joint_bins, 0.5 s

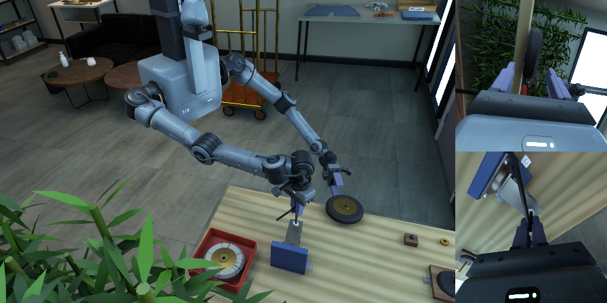R joints 66 -15 2 36 -32 -105 -40, 683 -52 169, 0 0 -100, -99 10 0, 11. L joints 29 41 -52 59 3 42 -40, 652 277 19, 73 -69 0, 0 0 100, 64. Torso joints 437. Base. Camera 1129 -689 1014, -62 50 -60, 66 75 -7

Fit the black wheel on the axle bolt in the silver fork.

128 128 128 128 128 128 128 0 138 117 124 115 125 127 126 174 128 128 128 128
